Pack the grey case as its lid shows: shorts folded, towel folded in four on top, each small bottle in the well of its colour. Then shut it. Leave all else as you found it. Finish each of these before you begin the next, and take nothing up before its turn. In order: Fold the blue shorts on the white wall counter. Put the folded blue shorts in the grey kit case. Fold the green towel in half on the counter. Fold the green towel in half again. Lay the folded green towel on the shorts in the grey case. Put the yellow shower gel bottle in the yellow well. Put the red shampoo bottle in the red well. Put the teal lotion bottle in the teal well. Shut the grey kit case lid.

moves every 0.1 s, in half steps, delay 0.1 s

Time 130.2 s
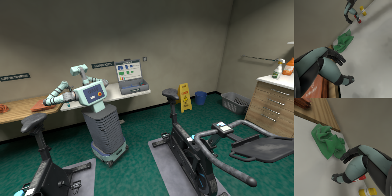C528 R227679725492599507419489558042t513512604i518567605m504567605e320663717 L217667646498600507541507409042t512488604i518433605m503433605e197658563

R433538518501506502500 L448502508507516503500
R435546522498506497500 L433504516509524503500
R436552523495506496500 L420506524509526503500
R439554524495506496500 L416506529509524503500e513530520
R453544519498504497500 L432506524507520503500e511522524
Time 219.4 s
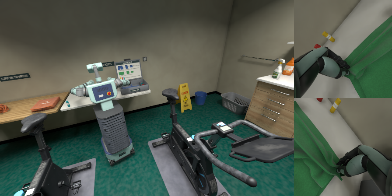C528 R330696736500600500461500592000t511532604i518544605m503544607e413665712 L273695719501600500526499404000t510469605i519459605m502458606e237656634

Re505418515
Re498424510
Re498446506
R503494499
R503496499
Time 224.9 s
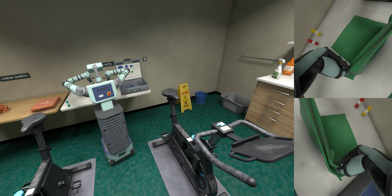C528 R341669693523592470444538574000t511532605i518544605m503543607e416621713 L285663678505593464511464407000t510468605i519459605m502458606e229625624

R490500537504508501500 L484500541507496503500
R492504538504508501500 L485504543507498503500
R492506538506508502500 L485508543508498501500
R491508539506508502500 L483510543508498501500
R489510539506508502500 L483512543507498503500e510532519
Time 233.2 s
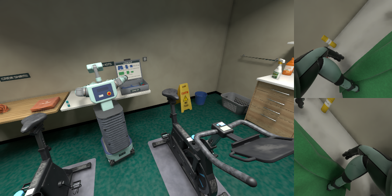C528 R320704749497599513471486595080t512493604i518585605m503585605e402650718 L272704738496599513529513405078t513507604i517418606m503415605e248662642

R494496521 L493496517
R494496521 L493496517
R493496519 L495496517
R493496519t501501500 L495496517
R496496516 L495496513
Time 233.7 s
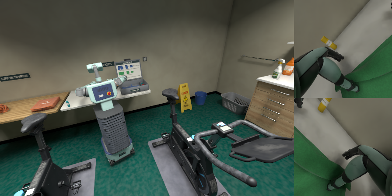C528 R318704755496599513471486595080t512493604i518585605m503585605e400651718 L270704744496599513529513405078t513507604i517418606m503415605e252660645

R496496509 L497496507
R499496504
R500496500 L499498497
hold
hold
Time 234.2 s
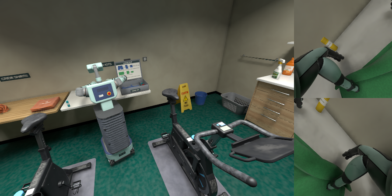C528 R317704758496599513471486595079t513493604i518585605m503585605e399651718 L269704746496599513529513405078t513507604i517418606m503415605e255660647

R500498496498500499500t499505501m500497500 Lt499496500i500497499m500503500
R500498494t499507501i500497500m500495500 L501496492498500499500t499493500i500499499m500505500
R502496494496500499500m500495500 L502496490496500499500i500499499m500505500
R502496494t500504500i500497500m500495500 L501498492496500499500t500494500i500499499m500505500
R500498494496500499500t500503500i500497500m500495500 L500498494496500499500t500494500i500498498m500505500
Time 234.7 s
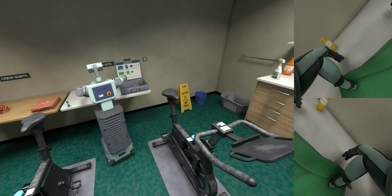C528 R317704758497599511471488595071t513498605i517582606m503581605e399651718 L269704745497599511529512405069t513501604i517420607m503419605e254660647

R500498494496500499500t500503500i500496500m500495500 L501496492496500499500t500493500i500497498m500505500
R502496494496500499500t500503500m500495500 L499496491496500499500t500494500i501492498m500505500
R502496494496500499500t500503500i500497500m500495500 L499498491496500499500t500494500m500505500
R500498494496500499500t500503500i500497500m500495500 L501498492496500499500t500495500m500505500
R500498494496500500500t500503500i500497500m500495500 L501496492496500499500t500495500m500505500
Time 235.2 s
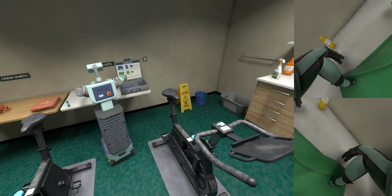C528 R318704757498600508471492595060t513503605i517577606m503573605e399650718 L269705744498600508529508405059t513493604i518416606m503427605e254659647

R502496494496500500500t500503500i500497500m500495500 L499496491496500499500t500495500m500505500
R503496493496500499500t500503500i500497500m500495500 L499498491496500499500m500505500
Rt500503500i500497500m500495500 L502498490496500499500t500497500m500505500
R500498494496500499500t500503500i500497500m500495500 L502496490496500499500t500497500m500505500
R502498494t500504500i500497500m500495500 L499496491496500499500m500505500
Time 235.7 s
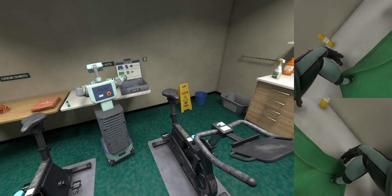C528 R318705755499600504471496595050t513507605i517573606m503566605e399650718 L270705742499600504529504404050t513486604i518413605m503434605e254659647

R502498494496500499500i500497500m500495500 L499498491496500499500t500498500m500505500
R500498494496500499500t500504500i500497500m500495500 L501498492496500499500t500498500m500505500
R500496494496500499500t500504500i501496500m500495500 L501498492t500498500m500505500
Rt500504500i501496500m500495500 L500496494498500499500t500498500m500505500
Rt500505500i500495500m500495500 Lt500498500m500505500
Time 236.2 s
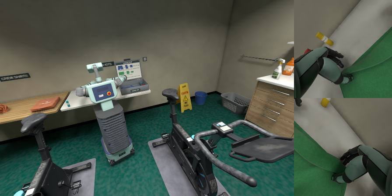C528 R318705754500600500471500596038t513512605i517568606m504558605e399650718 L270705741500600501529500404043t513483604i518413605m503442605e254659646

Rt500505500i500495500m500495500 Lt500498500m500505500
Rt500505500i500494500m500495500 Lt500498500m500505500
Rt500506500i500494500m500495500 Lt500498500m500505500
Rt500506500i500493500m500495500 Lt500498500m500505500
Rt500506500i500493500m500495500 Lt500497500m500506500
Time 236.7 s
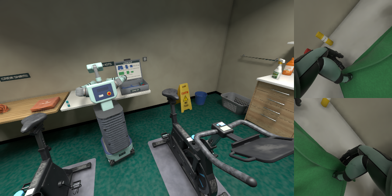C528 R319705754500600500471500596024t513519605i518560606m504550605e399650718 L270705741501600500529500404037t513481604i518413605m504450605e254659647

Rt500506500i500493500m500495500 Lm500506500
Rt500507500i500493500m500494500 Lt500497500m500506500
Rt500507499i500493499m500494499 Lt500497500m500506500
Rt500508499i500493499m500493499 Lt500497500m500505499
Rt500508499i500493500m500494499 Lt500497500
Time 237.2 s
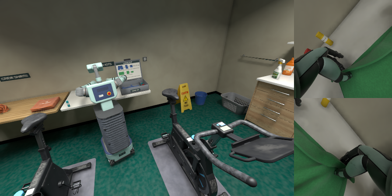C528 R318705754500600500471500596008t513525605i518549606m503544606e399650718 L270705741501600500529500404029t513477604i518413605m503459606e254659647

Rt500503499m500497499
Ri500493499m500499499 Lt500497500
Rt501512497i499493498m501495498 Lt500497500m500501500
Rt502526491i498486494m501491495 Lt500496500
Rt504537483i497480489m501487492 Lt500496500
